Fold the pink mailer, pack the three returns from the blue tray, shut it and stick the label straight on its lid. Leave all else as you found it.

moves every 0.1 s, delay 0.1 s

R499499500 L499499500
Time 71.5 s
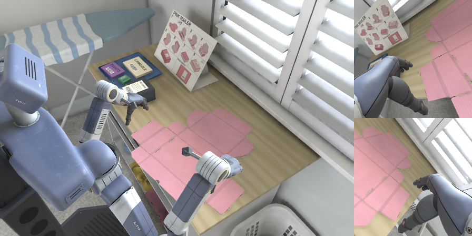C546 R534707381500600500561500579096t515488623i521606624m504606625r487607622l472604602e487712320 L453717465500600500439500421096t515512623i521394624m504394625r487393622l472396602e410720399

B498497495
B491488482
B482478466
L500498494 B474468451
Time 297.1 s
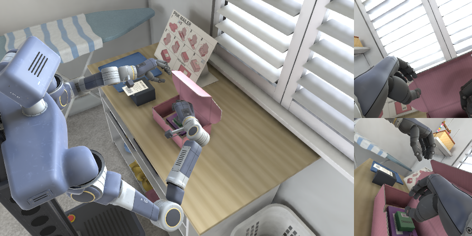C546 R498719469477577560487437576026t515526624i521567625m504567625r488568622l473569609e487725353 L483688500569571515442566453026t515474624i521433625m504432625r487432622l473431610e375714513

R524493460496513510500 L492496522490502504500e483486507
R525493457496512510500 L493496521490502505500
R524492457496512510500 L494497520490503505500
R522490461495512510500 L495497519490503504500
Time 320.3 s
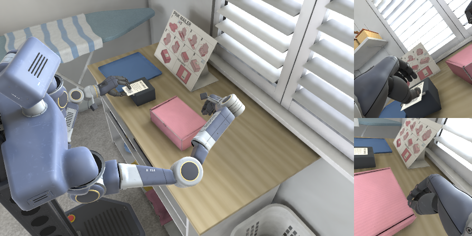C546 R526718468461591513510491599000t515544623i521554626m504551625r487550622l472553609e503691373 L432720513567563540447578467023t515472624i521434625m504434625r487433622l472432609e372745419

R494504473503486491500 L472533518508501488500e511496492
R495506470503485491500 L481531511506500492500
R496507469504485491500 L492513504
R498507469504485491500i500497499e500507479 L499502500501500499500
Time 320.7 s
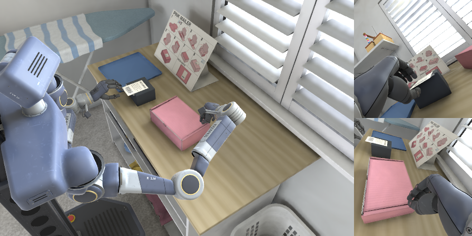C546 R525720455472595510486485598000t515544623i522554626m504551625r487550622l472553609e504696363 L424730518574550545457586474023t515472624i521434625m504434625r487433622l472432609e375744417

R501507469503485490500e500504481
R502508471503485490500e499504484
R504509472503485491500e499503486
R506509474503485491500i499497499 L500500500
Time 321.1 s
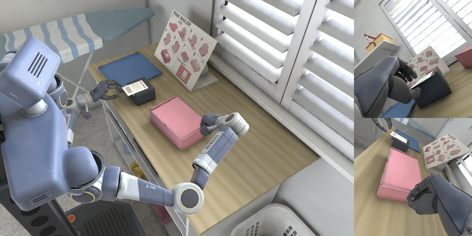C546 R526724442484598510462485591000t515544623i522554626m504551625r487550622l472553609e503697355 L424730518574550545458587474023t515472624i521434625m504434625r487433622l472432609e375744417

R509509475504485491500
R507506482503489493500
R502502493501495497500
hold
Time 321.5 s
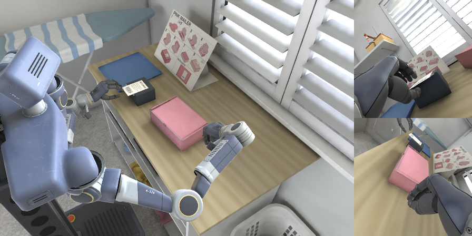C546 R529727434492599512446485583000t515544623i521554626m504551625r487550622l472553609e503699352 L424730518574550545457587474023t515472624i521434625m504434625r487433622l472432609e375744417

R499499501
Ri500498499
Rt505503499i500504501m500501501
Rt525512495i502530503m500512505r499508503l499501501
Rt542525483i505562493m499556505r497535506l494512502
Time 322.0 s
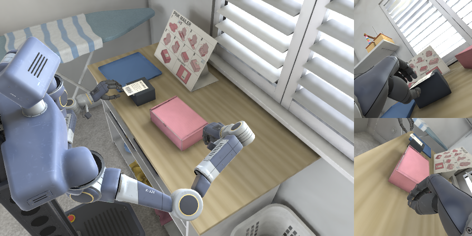C546 R529727434492599512446485583000t518545623i522558627m504552626r487551622l472553609e503698352 L424730518574550545457587474023t515472624i521434625m504434625r487433622l472432609e375744417

Rt540537470i505576474m500582491r495564496l486536498
Rt520542461i503552473m501576476r497576476l486555485
Rt498536466r499552476l494552476
Rt493520481i500508492m501516487l500528483
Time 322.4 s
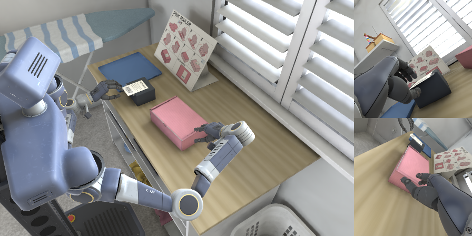C546 R529727435492599512446485583033t565589587i527635606m504640615r482627613l457601603e503698352 L424730518574550545457587474023t515472624i521434625m504434625r487433622l472432609e375744417

Rt494508492i500506494m501509491r500510491l501512489
Rt496503498r500506493l502505494
Ri500501499m500504495 L503501502
Ri500500499 L509503506
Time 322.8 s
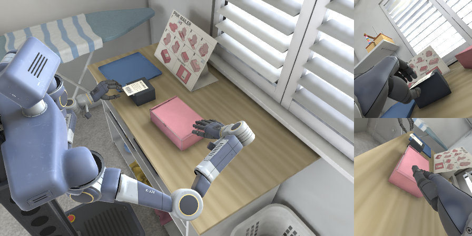C546 R529727435492599512446485583028t556604574i527641600m505652603r482644599l459621586e503698352 L424730519574550545457587474023t515472624i521434625m504434625r487433622l472432609e375744417

Rt500500501i500500499m500501499 L512503507
Ri500500499 L511501507
Ri500504494 L510500507
Rt501500500 L510500506
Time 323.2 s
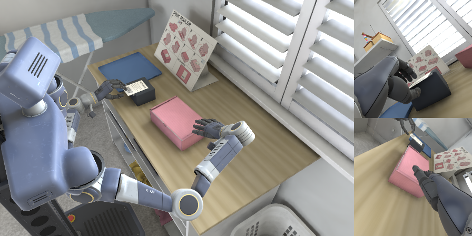C546 R529727435492599512447486583027t556604575i526638603m504654602r482645597l460622585e503698352 L430731522574550545457587474023t515472624i521434625m504434625r487433622l472432609e374745421

L507499504
hold
Rt499500500
Rt498501500 Lt500499500m500501500r500501500l500501500
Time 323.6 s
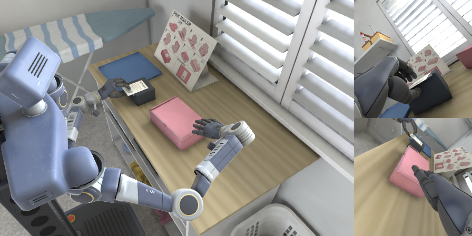C546 R529727435492599512447485583029t558603574i526641601m504654602r482645597l460622585e503698352 L433731523574550545457587474023t515472624i521434625m504434625r487433622l472432609e374746422

Ri500499500 L499500500t500495500i500504500m500505500r500505500l500505500
Rt499500500i501503496 Lr500505500l500505500
Lt500496500i500504500m500505500r500506500l500505500
Lt500497500i500505500m500505500r500506500l500505500
Lt500497500m500505500r500506500l500505500
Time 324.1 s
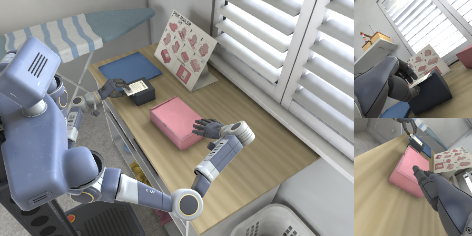C546 R529727435492599512447486583028t556604574i527640601m504654602r482645597l460622585e503698352 L433731523574550545457587474013t515467624i521438625m504440625r487440622l472438609e374746422

Ri500503496 Lt500497500i500505500m500505500r500506500l500505500
Rt499501500i500499500 Lt500496500i500505500m500505500r500506500l500505500
Ri500503496 Lt500496500i500505500m500505500l500505500
Lt500496500i500505500m500504500
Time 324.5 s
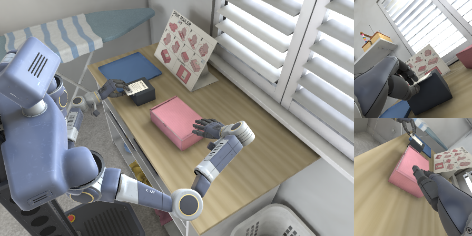C546 R529727435492599512447486583027t556604574i526639602m504654602r482645597l460622585e503698352 L433731523574550545457587474003t515463624i521445626m504446626r487447622l472444609e374746422

Lt500499500i500501500m500501500r500504499l500505500
Rt501500500 L499500500t500495498i500502499m501502498
Lt501490497i500504498m501503498r500502499
Rt499500500i500499500 Lt501488496i500505498m500504498r501502499
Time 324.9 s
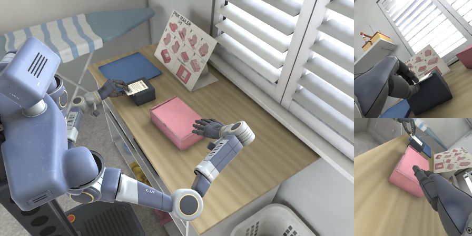C546 R529727435492599512447485583028t556604574i526641600m504654602r482645597l460622585e503698352 L433731523574550545458587474000t515462624i521447625m504447626r487450622l472450609e374746422

Rt497501500i500503496
L497499499i499506498m500505498l500501500
Rt499500500 L494497497
Rt501499500 L491495495
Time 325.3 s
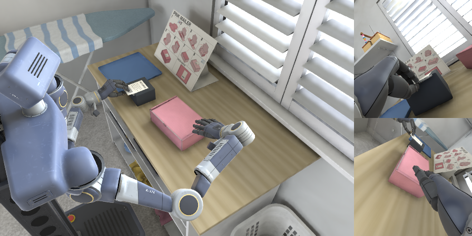C546 R529727435492599512447485583027t554605574i526641601m504654602r482645597l460622585e503698352 L432730523574550545457587474000t515460624i521447625m504447626r487449622l472450609e374746422

Ri500499500 L489493494
Ri501503496 L489488494
Rt501500500 L490482494
L491477493
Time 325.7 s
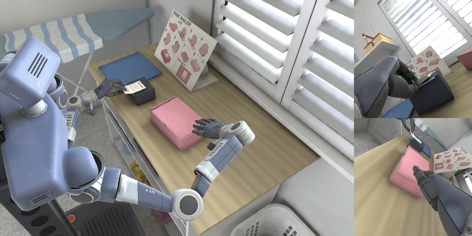C546 R529727434492599512447485583028t555604574i526640602m504654602r482645597l460622585e503698352 L428726521574550546458587474000t515459624i520447625m504449625r488451621l472451609e375745420

Ri500503496 L491472493
L496467488
Ri500499500 L503463481
Ri500503496 L505471483
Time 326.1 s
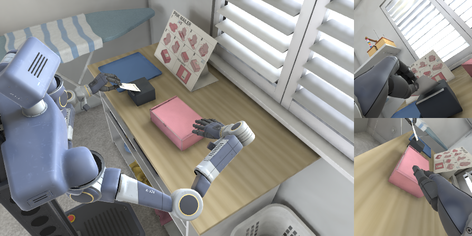C546 R529727435492599512446486583028t556604574i526640601m504654602r482645597l460622585e503698352 L426713516574550545457587474000t515459624i520447625m504449625r488451621l472451609e375745421

L502487492
hold
L499500500
hold
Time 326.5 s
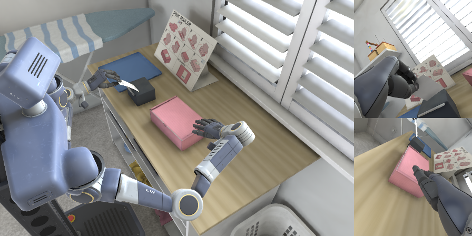C546 R529727435492599512447486583028t556604574i526641600m504654602r482645597l460622585e503698352 L427708513574550545457587474000t515459624i520447625m504449625r488451621l472451609e374745421

Ri500499500
Ri501503496 Le491500501
Le484499501
Le483498501
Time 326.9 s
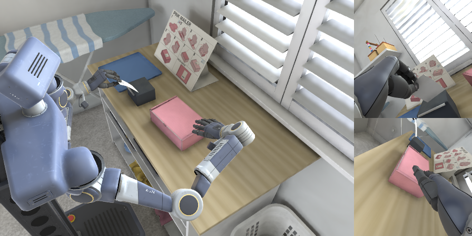C546 R529727435492599512447485583028t556604574i526640602m504654602r482645597l460622585e503699352 L427708513574550545457587474000t515459624i520447625m504449625r488451621l472451609e371745421

Le483498501
Ri500499500 Le482498501
Ri500503496 Le482497501
Le481497502
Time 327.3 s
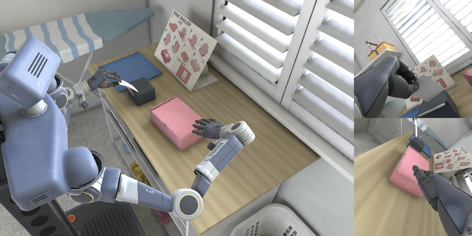C546 R529727435492599512447485583027t556604574i526639602m504654602r482645597l460622585e503698352 L427708513574550545457587474000t515459624i520447625m504449625r488451621l472451609e363744421

Le480496503
Le479495503
Ri500499500 Le477494503
Ri500503497 Le476493504
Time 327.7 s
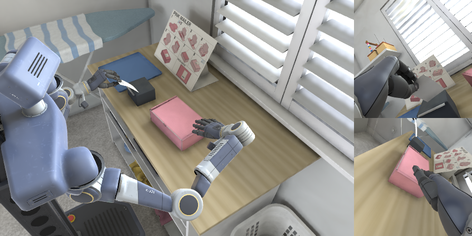C546 R529727435492599512447485583028t556604574i526641600m504654602r482645597l460622585e503698352 L427708513574550545457587474000t515459624i520447625m504449625r488451621l472451609e354742422

Le475492505
Le474491507
Ri500500499 Li500507497e472489508
Ri500500499 L502500498e473488509
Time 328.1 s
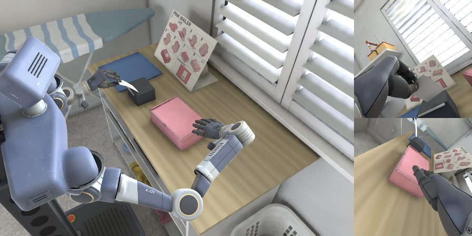C546 R529727435492599512447485583029t556604574i526643598m504654602r482645597l460622585e503699352 L427708513574550545457587474000t515459624i520447625m504449625r488451621l472451609e342738425

Ri501500500 L516500490500499500500e480490508
Ri501503496 L529500481500498500500e494498505
L533499478500497500500e512507498
Ri499500500 L531498479e525512492
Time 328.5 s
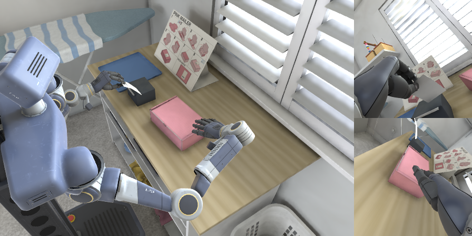C546 R529727435492599512447486583028t556604574i527641600m504654602r482645597l460622585e503698352 L436708507573550546458586473000t515459624i521448625m504449625r488451621l472451609e339737427

Ri500499500 L530497480501498500500e528512491
Ri500503496 L530499480e527510492
L530499480500499500500e526509493
L530499480500499500500e525507494
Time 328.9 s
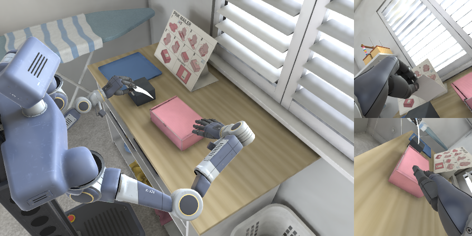C546 R529727435492599512446486583028t556604574i526639602m504654602r482645597l460622585e503698352 L450707498571550549459587472000t515459624i521448625m504449625r488451621l472451609e351741422

L530499480500499500500e524506494
L530499480500499500500e523505495
L530499479500499500500e523504496
L532499478500498500500e524504497
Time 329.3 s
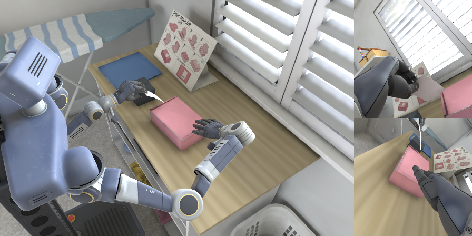C546 R529727435492599512447486583028t556604574i526640601m504654602r482645597l460622585e503698352 L463707490570550551459586470000t515459624i521448625m504449625r488451621l472451609e362743419

L534498477e525504500
L535498476500499499500e527502496
L537499475500498499500e532493480
L539498474501498500500e536480463
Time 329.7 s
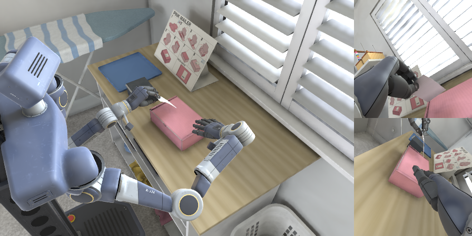C546 R529727435492599512447486583028t556604574i526640601m504654602r482645597l460622585e503699352 L479707480568551553460586468000t515459624i521448625m504449625r488451621l472451609e374742414

L541496473501498500500e537472458
L536496476e530478472
L518497487501500499500e514491490
Le503499499
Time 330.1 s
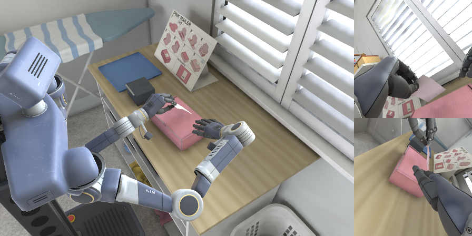C546 R530727434492599512447485583028t556604574i526640601m504654602r482645597l460622585e503699352 L495706469566551555461586468000t515459624i521448625m504449625r488452621l472451609e386733401

L498500501500500499500
hold
hold
L501503504502500502500
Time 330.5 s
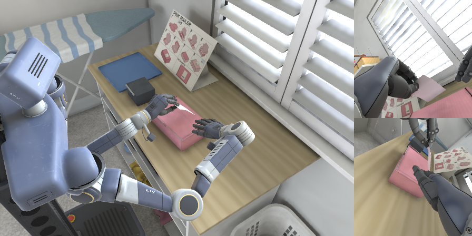C546 R529727434492599512446485583028t556604574i526640601m504654602r482645597l460622585e503699352 L495706469567550555462587468000t515459624i521448625m504449625r488452621l472451609e386734402

L504505507505500504500
L504507506505500504500
L503508503505501504500
L502508501
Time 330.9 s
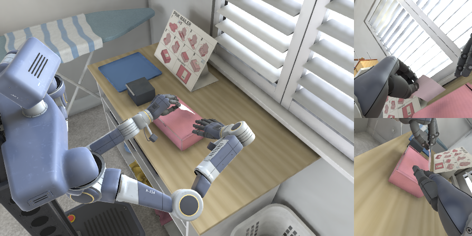C546 R529727434492599512447485583028t556604574i526640601m504654602r482645597l460622585e503699352 L497709471564550558457586474000t515459624i521448625m504449625r488452621l472451609e388734403

L500508500502500501500
L499509500
L498510499
L496511498
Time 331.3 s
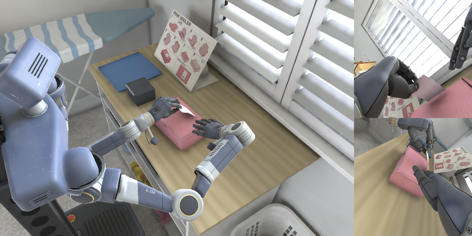C546 R529727434492599512447485583028t556604574i526640601m504654602r482645597l460622585e503699352 L498713472563549560455586476000t515459624i521448625m504449625r488452621l472451609e385738407

L493512496
L492513495
R498499503 L492513495
R495500520499500499500 L493514495
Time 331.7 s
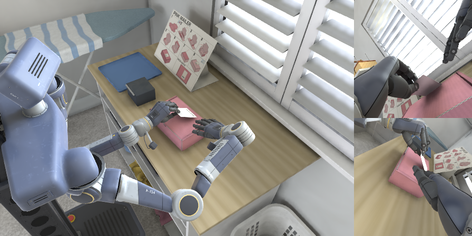C546 R529727435492599512447485583028t556604574i526640601m504654602r482645597l460622585e503699353 L495719470564549560455586476000t515459624i521448625m504449625r488452621l472451609e379743415

R491501539498499499500 L494515496
R486504546498499499500e501492535 L495514498
R484508542498499498500e498495530 L495513499
R485515529e497502522 L496507498
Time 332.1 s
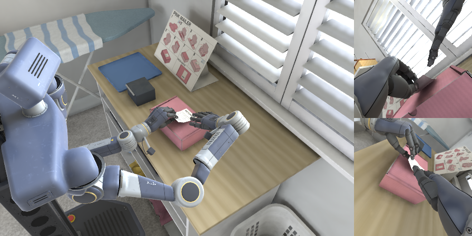C546 R525729451493599509445488583028t556604574i526640601m504654602r482645597l460622585e503696367 L493725468564549560455586476000t515459624i521448625m504449625r488452621l472451609e374746422

R487520516 L498502499
R492520507
R497517502
R498515500
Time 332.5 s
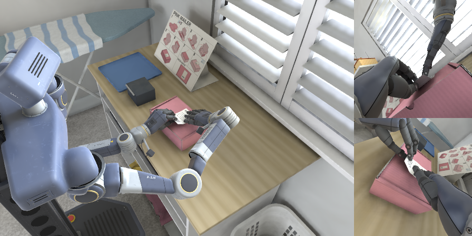C546 R521737458494599509445489583028t556604574i526641601m504654602r482645597l460623585e502700369 L493726468563549560455586476000t515459624i521448625m504449625r488452621l472451609e373746422

R499513499
R499511499i501501498m500498502
Ri501500499m500497504r500499501
Ri501497503r500499502
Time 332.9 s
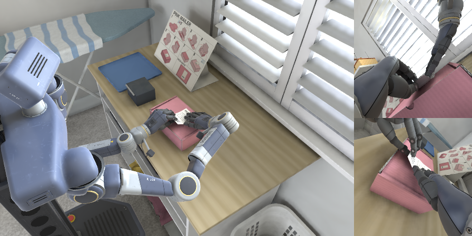C546 R521740458492599512445486583031t556604574i526644596m505656598r482646596l460623585e501702369 L493726468563549560455586476000t515459624i521448625m504449625r488452621l472451609e373746422

Ri501500499
Ri501500499m499495505 Lt500494498i500505498
Ri501500498 Lt500498500i500502500m500501500
Ri501496502m499494507r500498502 Lt500501500i500499500m500499500r500499500l500499500
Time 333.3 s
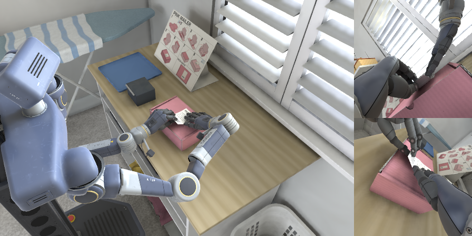C546 R521740458492599513445485582031t556604574i526644596m505656598r482646596l460623585e501702369 L493726468563549560455586476000t515460624i521448625m504449625r488452621l472451609e373746422

Ri502499498m499496506 Lt500502500i500498500m500498500r500497500l500497500
Ri502499498m499495506 L499499500i500497500m500497500
Ri502500498m499494507r500497503 L499499500i500498500m500498500
Rm499492509 Lt500503500i500497500m500497500r500497500l500497500
